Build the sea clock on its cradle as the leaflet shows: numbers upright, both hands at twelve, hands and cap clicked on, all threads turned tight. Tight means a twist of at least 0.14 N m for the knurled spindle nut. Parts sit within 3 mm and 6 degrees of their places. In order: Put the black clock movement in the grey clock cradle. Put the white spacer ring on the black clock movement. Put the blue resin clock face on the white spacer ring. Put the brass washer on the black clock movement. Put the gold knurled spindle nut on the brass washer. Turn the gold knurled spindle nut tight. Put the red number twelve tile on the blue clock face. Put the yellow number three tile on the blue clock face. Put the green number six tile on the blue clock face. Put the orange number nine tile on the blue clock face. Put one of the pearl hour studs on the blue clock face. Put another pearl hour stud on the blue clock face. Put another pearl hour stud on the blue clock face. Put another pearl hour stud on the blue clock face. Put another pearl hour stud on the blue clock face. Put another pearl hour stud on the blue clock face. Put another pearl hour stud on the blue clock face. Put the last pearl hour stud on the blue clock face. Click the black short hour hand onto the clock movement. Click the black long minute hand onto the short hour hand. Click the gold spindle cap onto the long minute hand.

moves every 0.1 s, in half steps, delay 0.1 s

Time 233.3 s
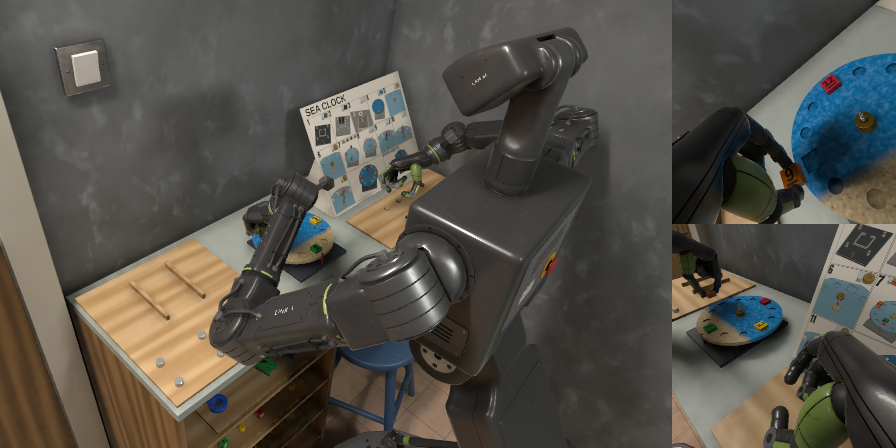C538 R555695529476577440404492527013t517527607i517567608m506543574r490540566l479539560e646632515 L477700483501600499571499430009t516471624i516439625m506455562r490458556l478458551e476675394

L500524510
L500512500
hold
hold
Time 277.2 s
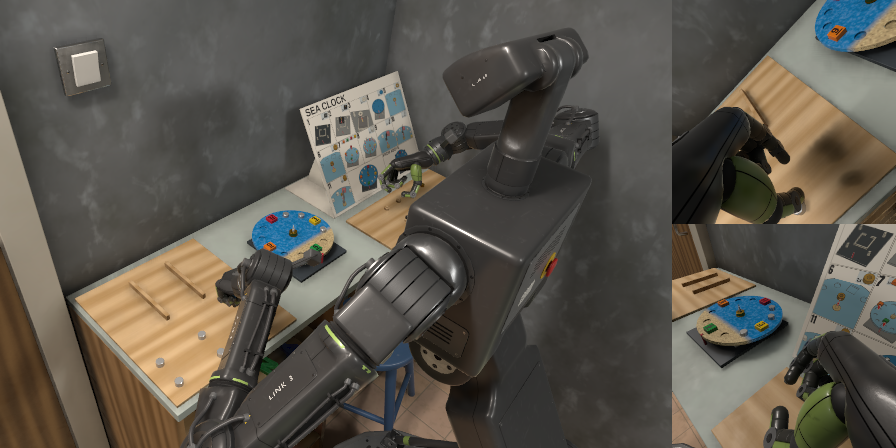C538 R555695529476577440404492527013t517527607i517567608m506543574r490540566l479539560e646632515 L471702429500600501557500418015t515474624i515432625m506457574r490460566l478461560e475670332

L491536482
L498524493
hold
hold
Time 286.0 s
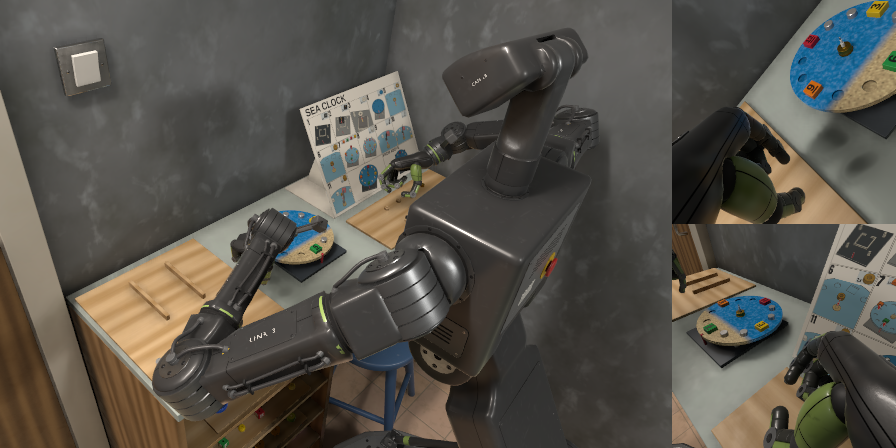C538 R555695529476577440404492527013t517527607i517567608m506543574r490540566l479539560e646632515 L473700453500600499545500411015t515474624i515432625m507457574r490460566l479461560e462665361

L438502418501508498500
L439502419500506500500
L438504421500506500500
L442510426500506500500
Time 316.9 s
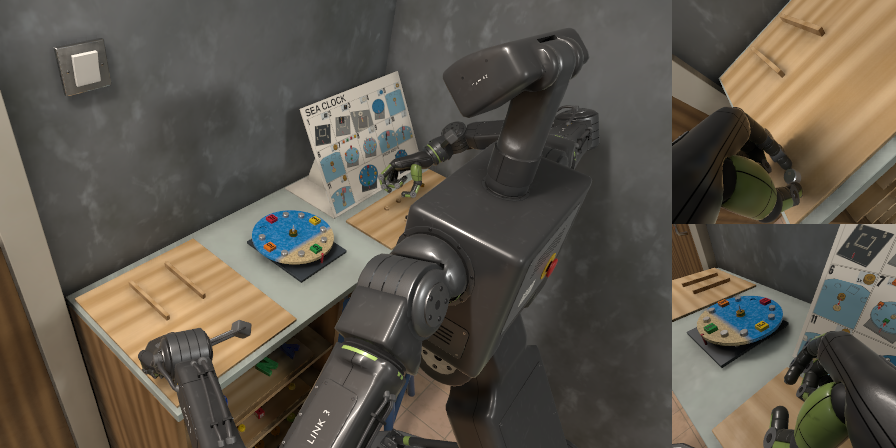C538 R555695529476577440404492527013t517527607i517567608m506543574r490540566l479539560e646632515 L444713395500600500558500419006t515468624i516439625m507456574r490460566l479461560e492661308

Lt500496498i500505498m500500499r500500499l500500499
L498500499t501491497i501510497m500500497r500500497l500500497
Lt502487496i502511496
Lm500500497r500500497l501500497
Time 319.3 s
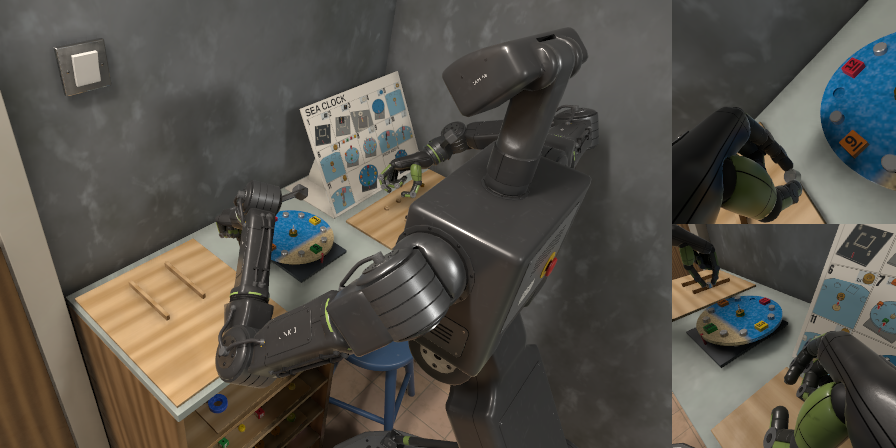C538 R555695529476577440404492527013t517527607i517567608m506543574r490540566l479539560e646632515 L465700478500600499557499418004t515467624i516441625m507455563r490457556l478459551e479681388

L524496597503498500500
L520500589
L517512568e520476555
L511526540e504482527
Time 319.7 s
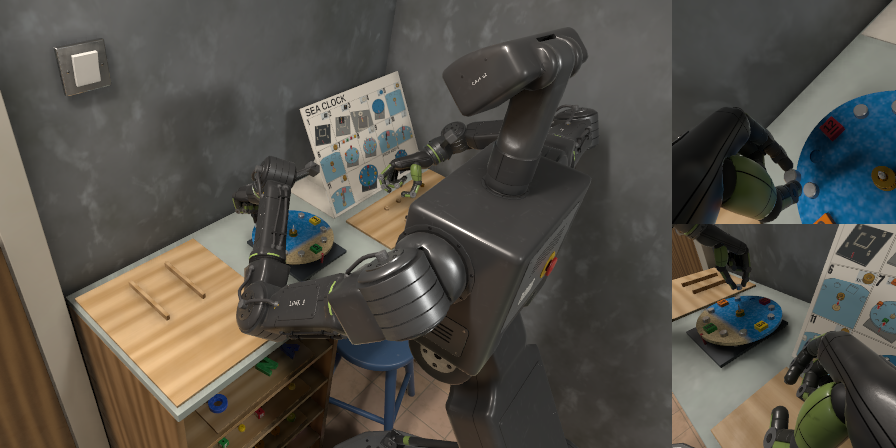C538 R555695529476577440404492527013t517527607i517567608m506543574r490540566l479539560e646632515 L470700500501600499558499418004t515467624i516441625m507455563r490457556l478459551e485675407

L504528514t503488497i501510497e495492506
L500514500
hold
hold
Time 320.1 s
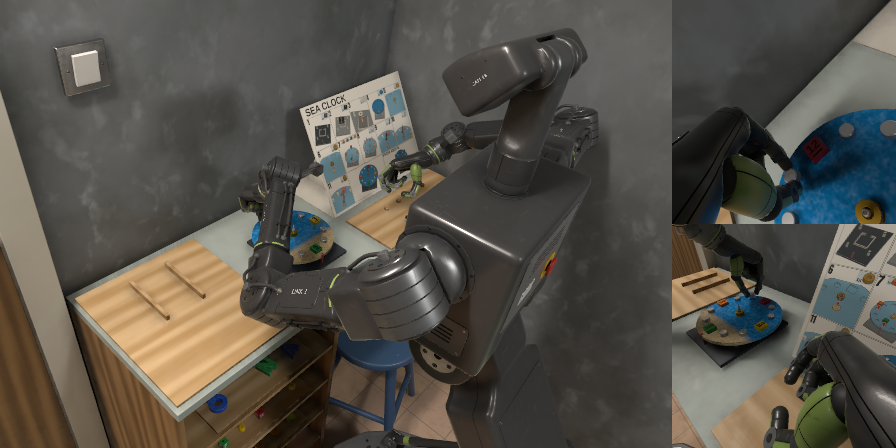C538 R555695529477577440404492527013t517527607i517567608m506543574r490540566l479539560e646631515 L472704506500600499558499419004t516466624i516441625m507455563r490457556l478459551e485673410

hold
L498500496
L497502495498500499500
L498504496t501489496i502512496
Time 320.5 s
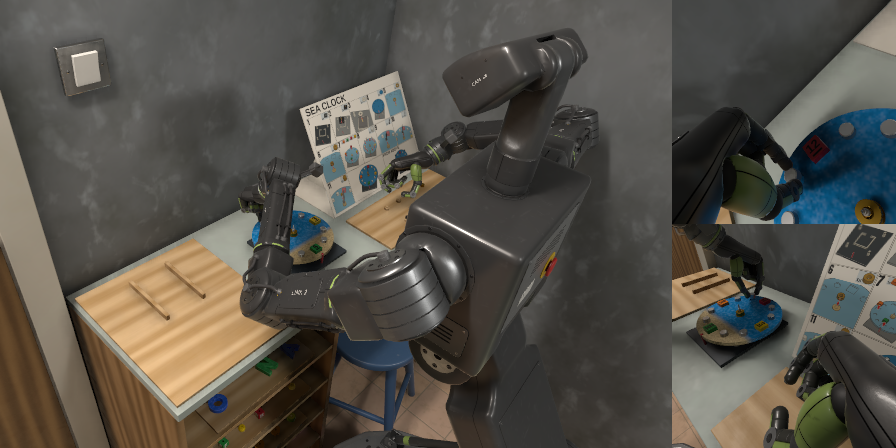C538 R555695529476577440404492527013t517527607i517567608m506543574r490540566l479539560e646631515 L472705505500600500558499419004t517466624i516440625m507455563r490457556l478459551e485673410

L500504497
L501506498
L500504497
hold
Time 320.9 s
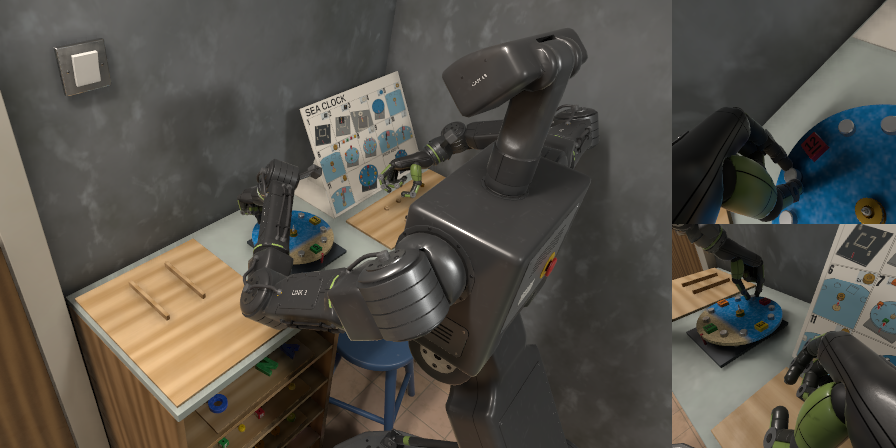C538 R555695529476577440404492527013t517527607i517567608m506543574r490540566l479539560e646631515 L471706505501600499558499419004t517466624i516441625m507455563r490457556l478459551e485673410

L501500496
hold
hold
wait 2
Lt500489497
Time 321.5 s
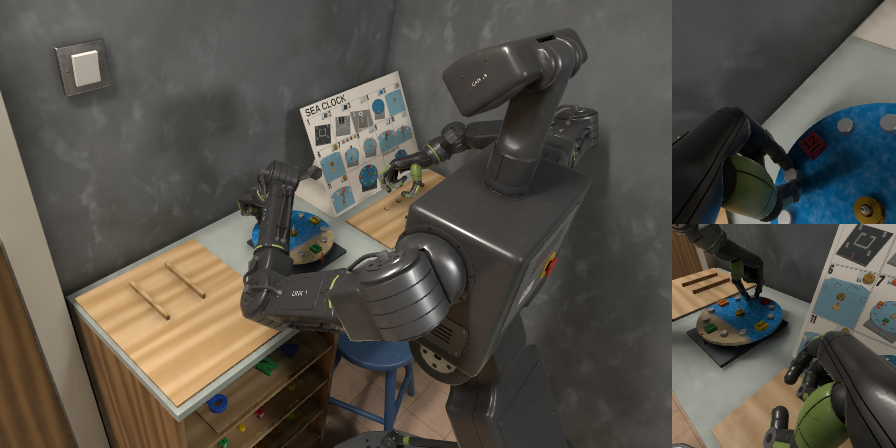C538 R555695529476577440404492527013t517527607i517567608m506543574r490540566l479539560e646631515 L472707505501600499558499418004t517466624i516441625m507455563r490457556l478459551e485674410

hold
hold
hold
Re505516494
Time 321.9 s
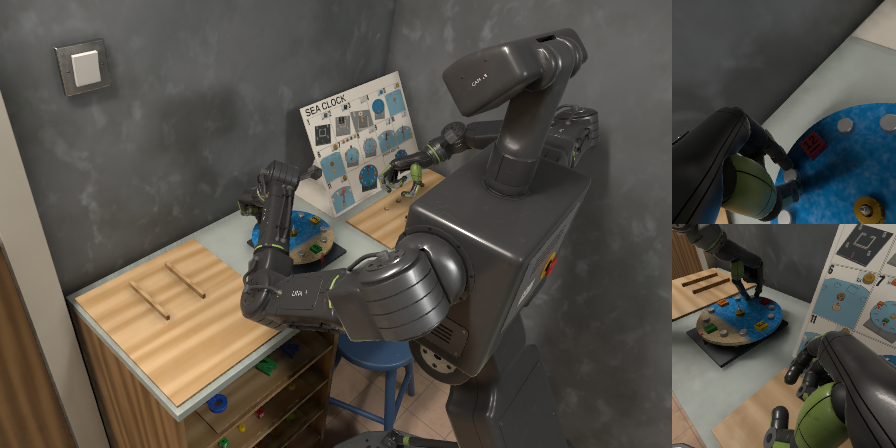C538 R555695529476577440404492527013t517527607i517567608m506543574r490540566l479539560e646631515 L472707505501600499558499419004t516467624i516441625m507455563r490457556l478459551e485674410

Re506536489
Re508550484
Re509556479
Re505568475
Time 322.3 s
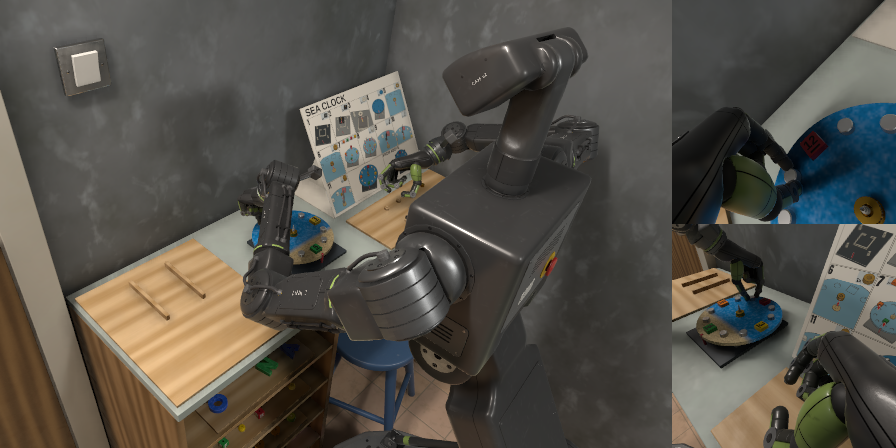C538 R555695529476577440404492527013t517527607i517567608m506543574r490540566l479539560e648637513 L471707505501600499558499419004t516467624i516441625m507455563r490457556l478459551e485674410

Re499574473
Re493578471
Re487576471
R500496497e479576472
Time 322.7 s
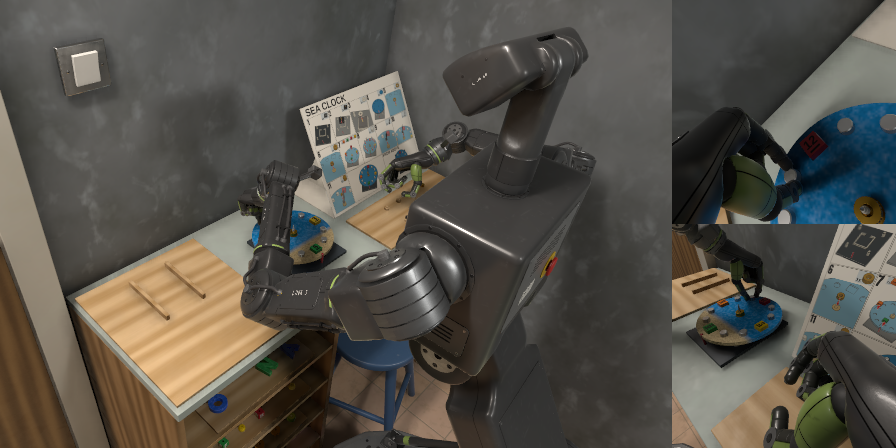C538 R555695529476577440404492527013t517527607i517567608m506543574r490540566l479539560e648653507 L472707505501600499558499419004t516467624i516441625m507455563r490457556l478459551e485673410

Re470576470
Re463576470
Re454572470
Re461552478
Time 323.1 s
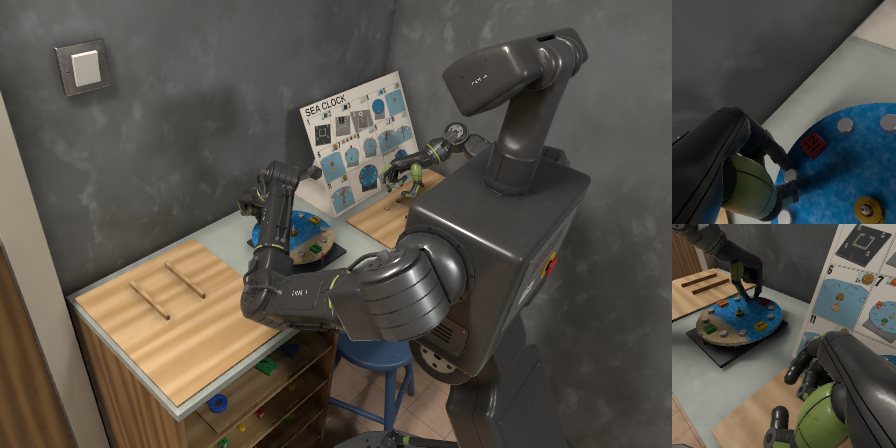C538 R555695529476577440404492527013t517527607i517567608m506543574r490540566l479539560e642669500 L471707505501600499558499419004t516467624i516441625m507455563r490457556l478459551e485674410

hold
hold
hold
R510504500511508493500 L500496497t500493498i501507498
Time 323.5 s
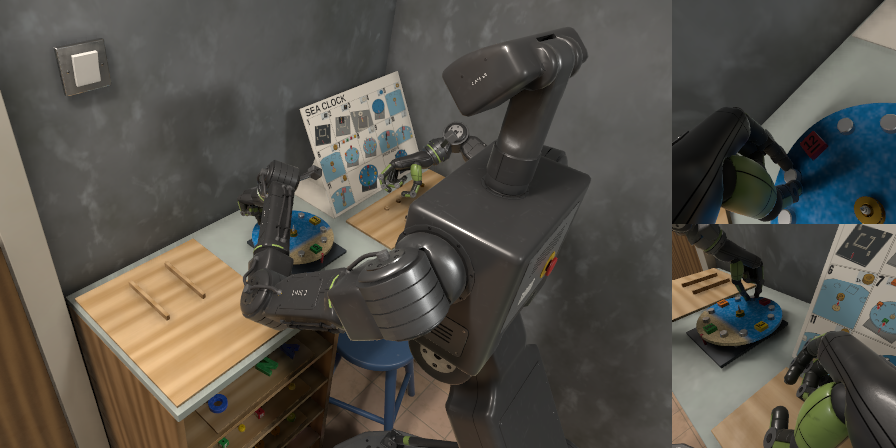C538 R555695529476577440404492527013t517527607i517567608m506543574r490540566l479539560e637676497 L471707505501600499558499419004t516467624i516441625m507455563r490457556l478459551e485673410

R519510502521518487500 Lt500499500i500501500
R523510501525522485500 Lt500502500i500498500
R523510501527522486500 L501492496t500504500i499496500
R522512502527520486500 L501476496t500506500i499493500m500500502r500501501l500501501
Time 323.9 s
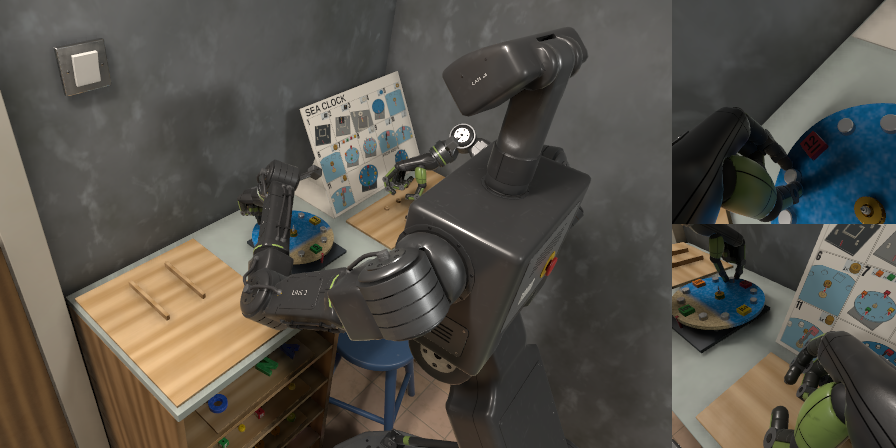C538 R559698531477587455408496538013t517527607i517567608m506543574r490540566l479539560e643675493 L471706505501600499558499418007t515469624i516439625m507455563r490457556l478459551e485673410

R519512502525520485500 L501458496r500501502l501502503
R519512502525522485500 L502446488i500496500m499501507r500502506l501502505
R519514502525522485500 L505442475500502500500m500503506r500501504
R517516498525520485500 L510456446505506497500m499501507r500501507
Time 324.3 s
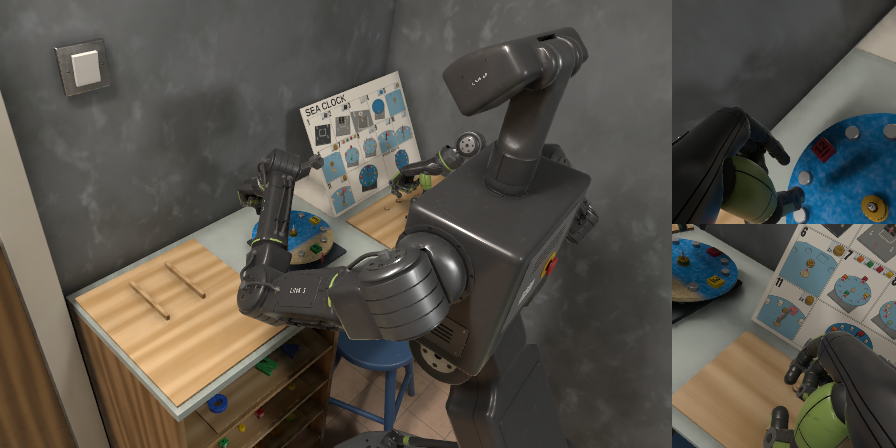C538 R563702532482596476415497552013t517527607i517567608m506543574r490540566l479539560e649674487 L472697504501600499558499418014t515474624i515432626m506456567r490459560l479461555e484672410

R514518499527520486500 L518476419512512495500m500500505l500500502
R511522496527522486500 L519494402517516496500
R508522496524520486500 L520502397518518494500m500500502l500500502
R507528498517514488500 L522506397518518494500r500500501l500500502
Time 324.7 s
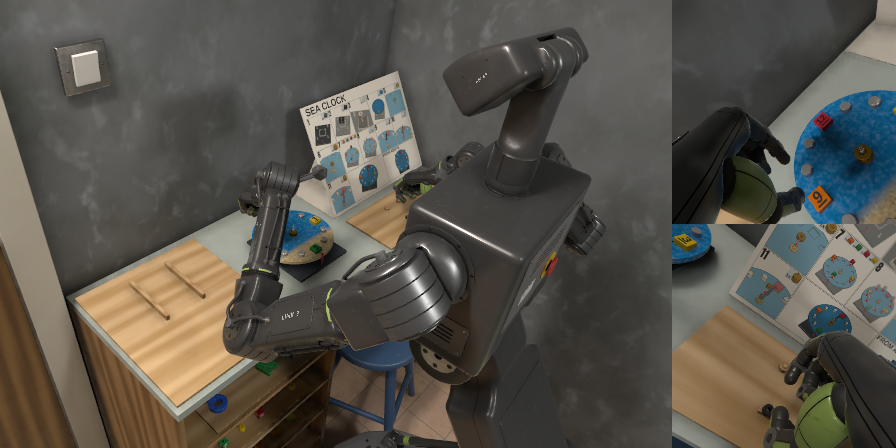C538 R566707533491600497423495564013t517527607i517567608m506543574r490540566l479539560e651676479 L475693487504600509550506414015t515474624i515432625m506457573r490459565l479461557e480678395

R504532501511508493500 L523506400518518494500e495526374
R503520500 L523504400516518493500
R501506498 L521504401516518493500l500500501
L521504408516516493500
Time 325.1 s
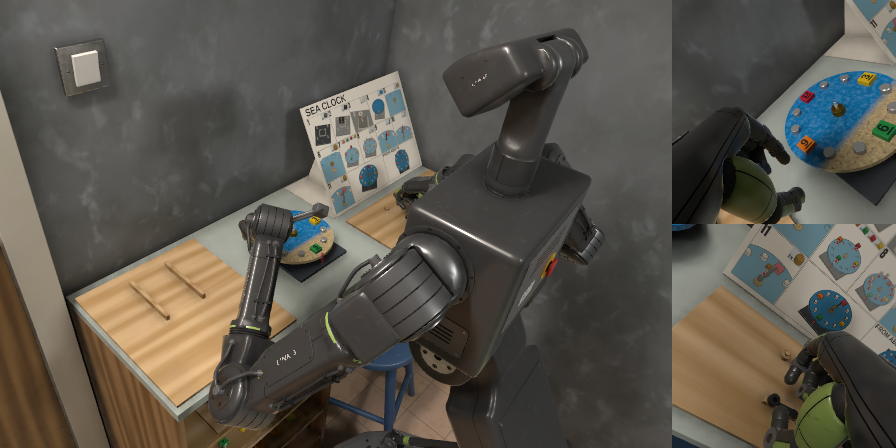C538 R567712534495600504427493568013t517527607i517567608m506543574r490540566l479539560e650680475 L480694466510597521539516409014t515474624i515432625m506457574r490459566l478461559e478684368

L516504420515514494500
L512502438512512495500
L510502454508510496500
L506502474
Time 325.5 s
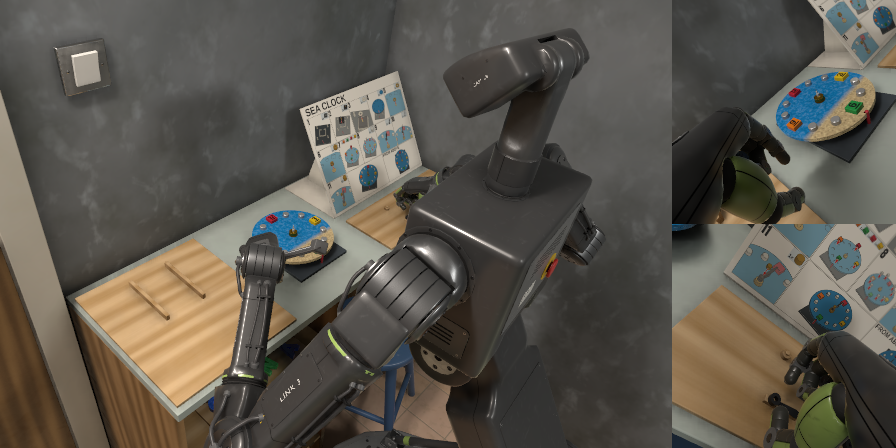C538 R567712534495600504427493568013t517527607i517567608m506543574r490540566l479539560e650680475 L483695452515594529531523408014t515474624i515432625m506457574r490459566l478461560e481682344

hold
hold
hold
L500498500
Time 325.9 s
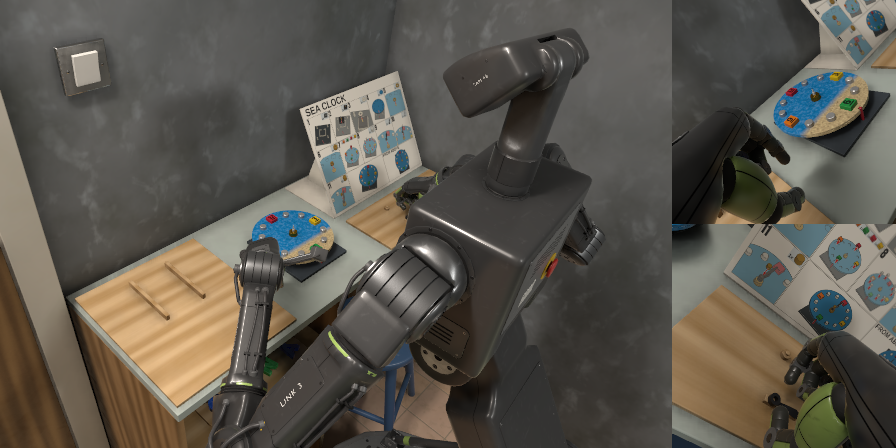C538 R567712534495600504427493568013t517527607i517567608m506543574r490540566l479539560e650680475 L484695449516594530530525408014t515474624i515432625m506457574r490459566l478461560e481680339

hold
R500498500
R499498502
hold
hold
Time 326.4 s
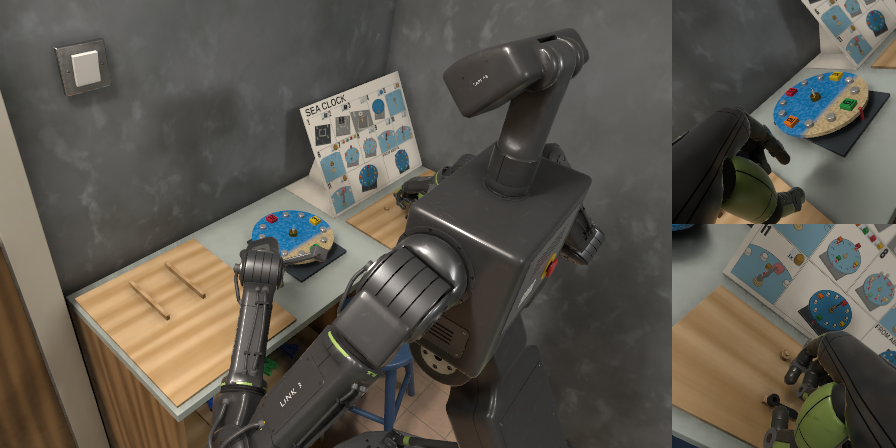C538 R567712534495600504427493567013t517527607i517567608m506543574r490540566l479539560e650680475 L484695449516594530530524408014t515474624i515432625m506457574r490459566l478461560e481680340

hold
R500506497500502500500
R500514497500504500500
R498518499
R500514500
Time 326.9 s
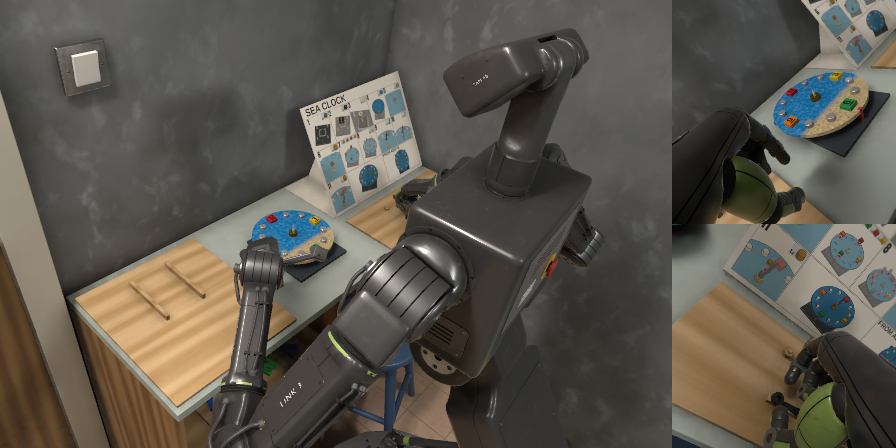C538 R567714534495600504428494569013t517527607i517567608m506543574r490540566l479539560e650680474 L484695449516594530530524408014t515474624i515432625m506457574r490459566l478461560e481680340

R500508500
hold
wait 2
Rt501505500i501495500
hold
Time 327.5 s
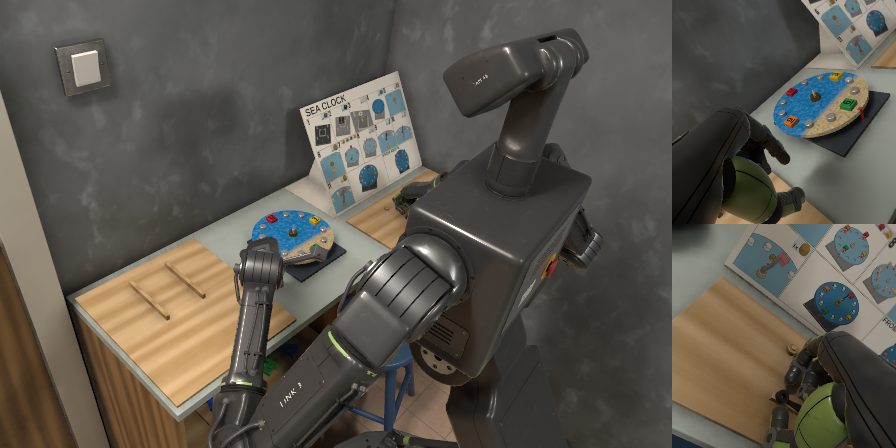C538 R567716534495600504428493569013t517527607i517567608m506543574r490540566l479539560e649681473 L484695449516594530530524408014t515474624i515432625m506457574r490459566l478461560e481680340

Ri500495500
Rt500502500i500495500
Ri501495500
Rt500502500i501495500
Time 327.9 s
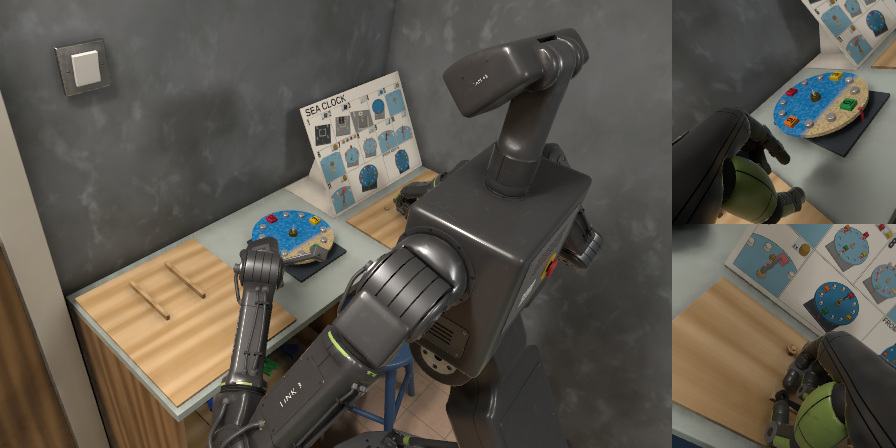C538 R567716534495600504428493569005t518532607i518561608m506543574r490540566l479539560e649681473 L484695449516594530530524408014t515474624i515432625m506457574r490459566l478461560e481680340

Rt500503500i501495500
Rt500504500i500497500
Rt500501498i500498498m500500499r500500499l500500499
Ri500497497m500500497r500500497l501500498
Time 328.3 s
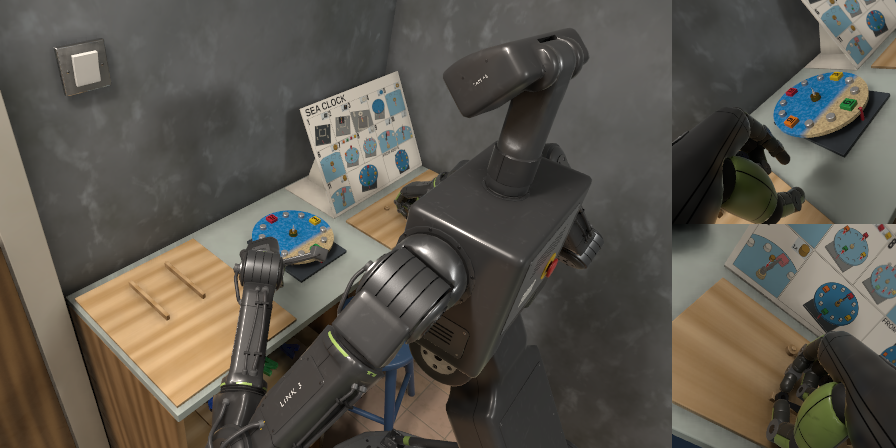C538 R567716534495600504428493569001t518534607i519557609m506543574r490540566l479539560e649681473 L484695449516594530530524408014t515474624i515432625m506457574r490459566l478461560e481680340

R500488500t501503498i501495498l501500497
R501466498t500503499i500496499m500500497r500500497
R494446495501494498500m500500497r500500497l500501498
R484438492501480498500m500500497r500501498l500501498
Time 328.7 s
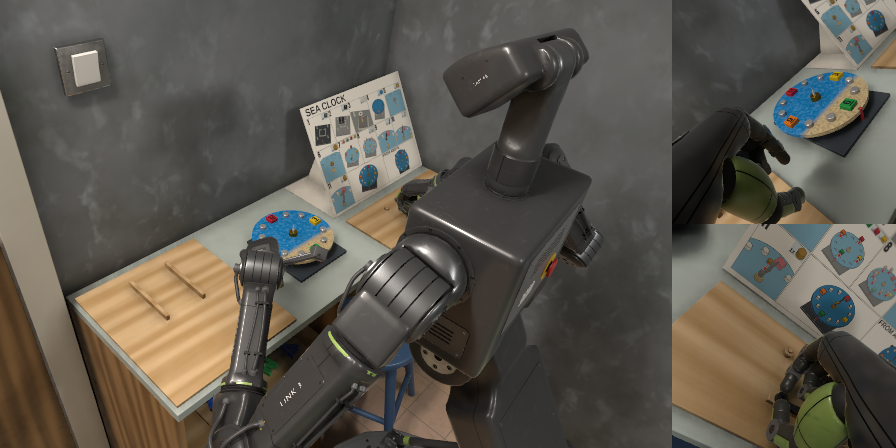C538 R567713534495600504428493569002t518533607i519556609m507543571r490540563l479539557e650680474 L484695449516594530530524408014t515474624i515432625m506457574r490459566l478461560e481680340

R467444486500468500500i501497498
R452462479500462500500
R441478475500460497500
R435488472500462497500e469488557 L498500499501500498500
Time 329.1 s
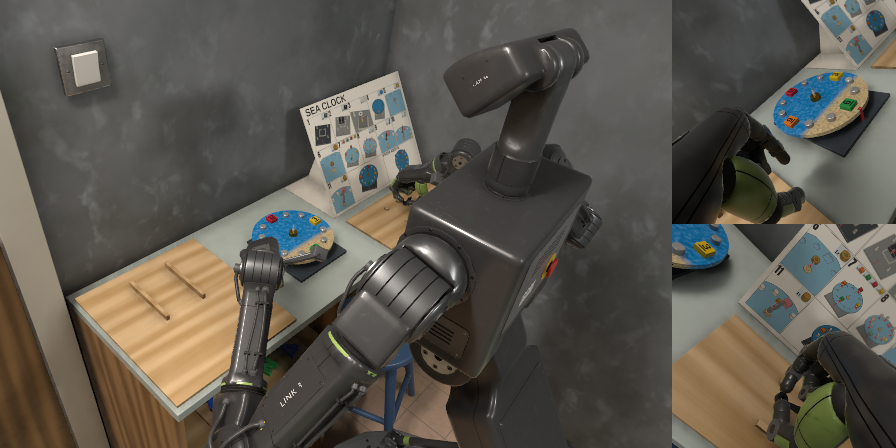C538 R561702531495600504415494552002t518533607i519556609m507543569r490541561l479540555e650674485 L484695449516594530530524408014t515474624i515432625m506457574r490459566l478461560e481680340

R433492471501462498500e461494551
R434494470500460500500e457494550
R436494471500460500500e452496549
R436494471500462500500e443502544 L501498498
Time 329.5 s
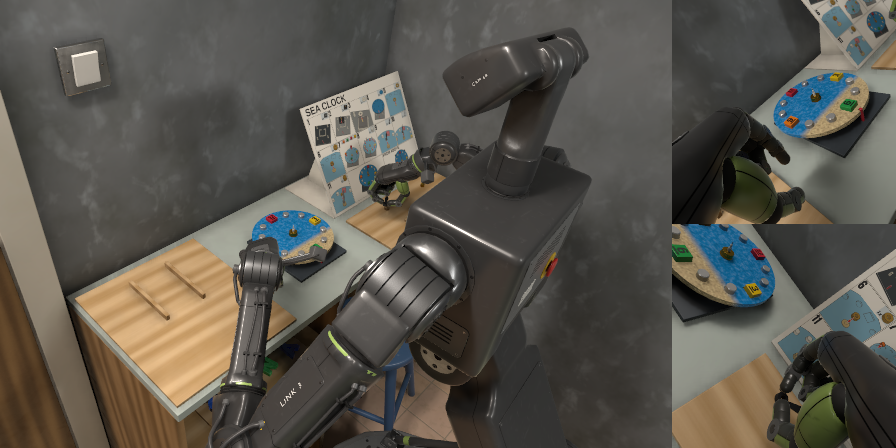C538 R547700525496600503403496525001t517533607i519556609m507543568r490541561l479540555e642672498 L484695449517594531530525408014t515474624i515432625m506457574r490459566l478461560e481680339

R434494470498462499500t500504498i500496498m500501499r500501498l500501499e434508536
R433492471498462499500m500501498
R433492471500462500500l500501499
R434494470500460500500
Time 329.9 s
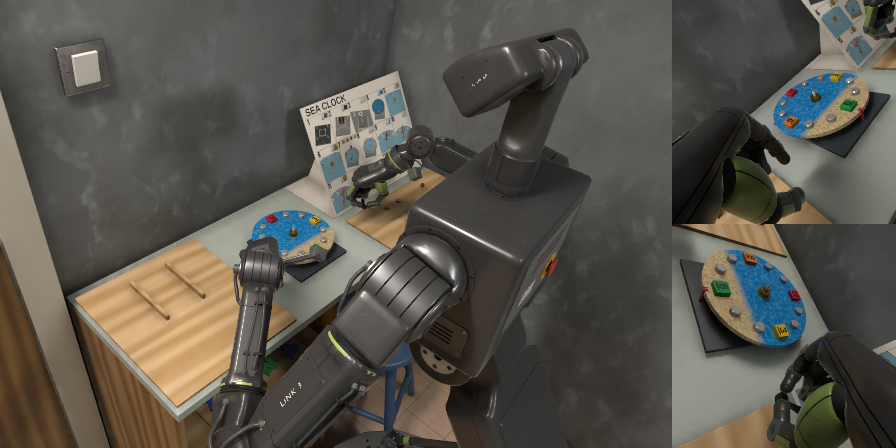C538 R532699519497600501400497496002t517533607i518556609m507544567r490541560l478541554e628673506 L484695449517594531530525408014t515474624i515432625m506457574r490459566l478461560e481680339

R437494469500460500500
R436492471500462500500
R436492471501462498500
R436492471501462498500
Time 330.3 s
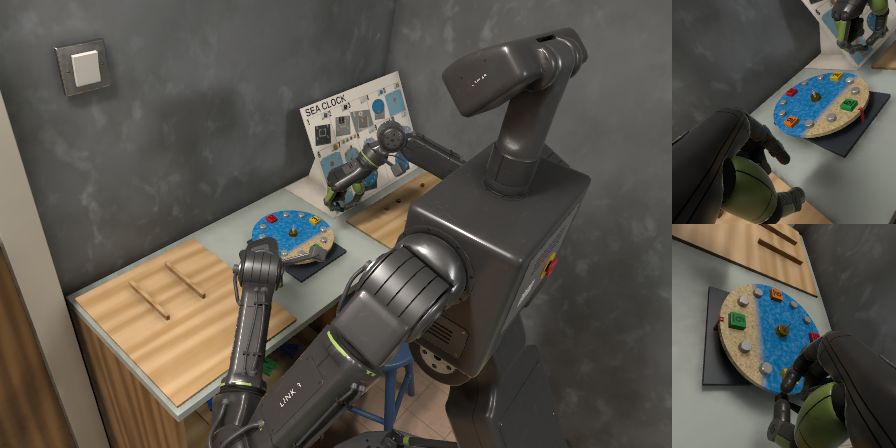C538 R518699513498600500406498467002t517533607i518556609m507544567r490542559l478541554e610675511 L484695449517594531530525408014t515474624i515432625m506457574r490459566l478461560e481680339

R436492471500462500500
R437494469500462500500
R437496469501462498500
R436498471501464498500
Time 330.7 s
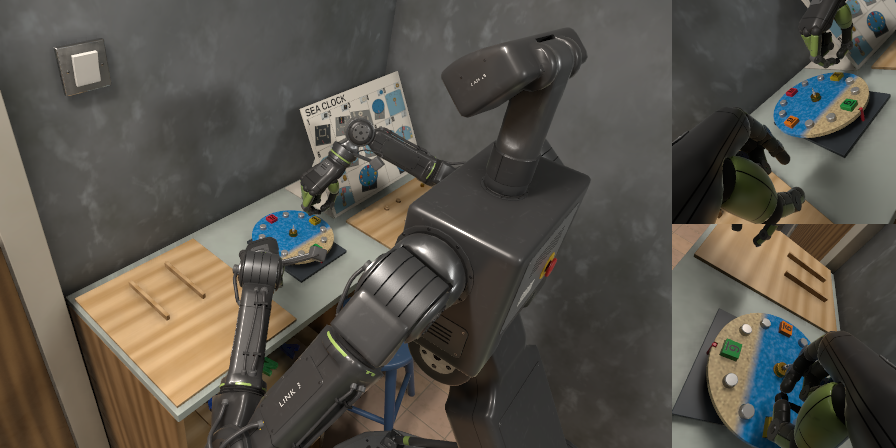C538 R504698507499600500419499441002t517533607i518556609m507544567r490542559l478541554e591674512 L484695449517594531530525408014t515474624i515432625m506457574r490459566l478461560e481680339

R446506474500472500500
R464522484
R484524492
R495512496t501503499
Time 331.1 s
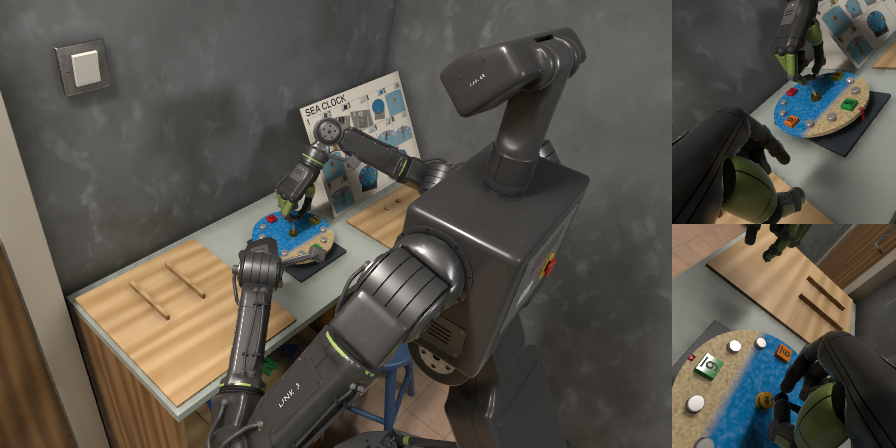C538 R492700502500600500432500426002t517533607i518556609m507544567r490542559l478541554e576672510 L483695449517594531530525408014t515474624i515432625m506457574r490459566l478461560e481680339

R501500498500500500500
R503498500m500499501l501499500
Rt500503498r500500501
hold
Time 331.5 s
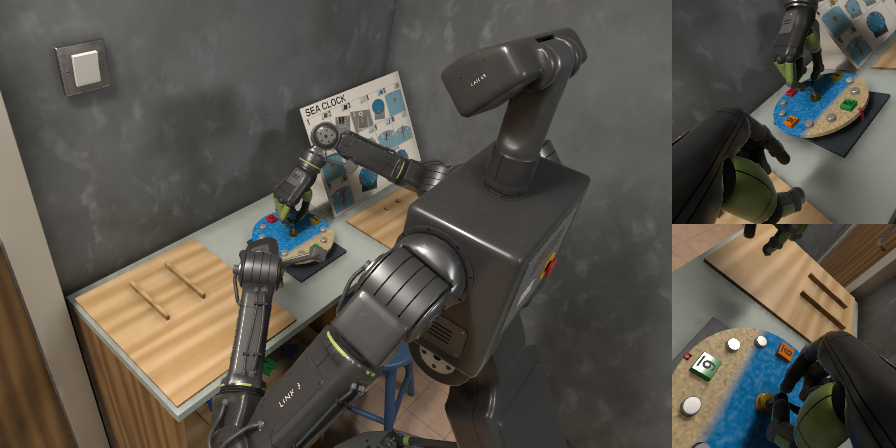C538 R491702502500600500432500426002t518533607i518556609m507544567r490542559l478541554e576672509 L484695449517594531530525408014t515474624i515432625m506457574r490459566l478461560e481680339

hold
R504496501
hold
R503498500
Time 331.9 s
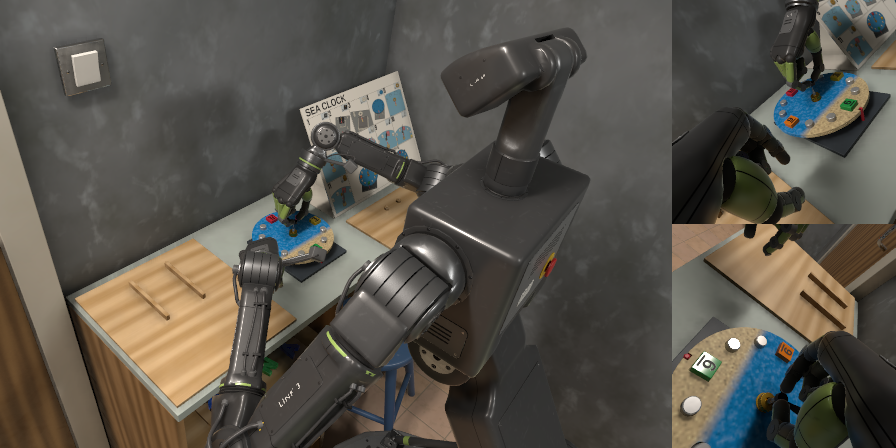C538 R491702502500600500432500426002t518533607i518556609m507543567r490541560l479540554e576672510 L484695449517594531530525408014t515474624i515432625m506457574r490459566l478461560e481680339

hold
hold
R501500496505502504500
R499500494506506508500
R499500494508508509500
